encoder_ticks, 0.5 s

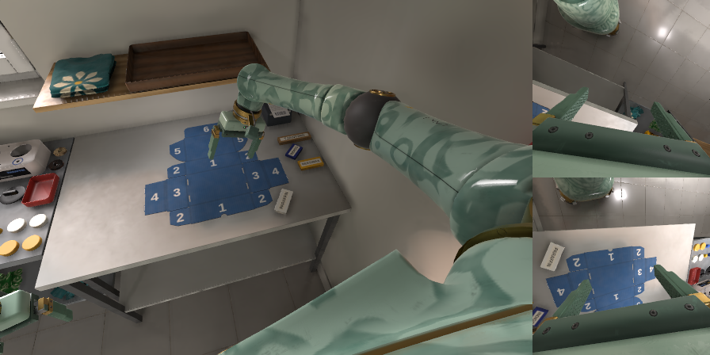R joints 66 24 -72 48 114 -85 44, 576 -187 290, 2 38 -92, 6 92 38, 110. L joints 23 52 -41 103 85 -105 68, 374 330 230, 0 0 -100, 0 100 0, 110. Torso joints 519. Base. Camera 88 -35 811, 55 -29 -78, -47 -88 0
2802,2324,1232,2590,3349,1080,2553,110,2308,2634,1586,3219,3019,858,2819,110,519,0,0,2048

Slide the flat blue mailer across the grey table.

2801,2326,1232,2593,3348,1081,2554,110,2433,2474,1518,3148,2987,776,2907,73,519,0,0,2048
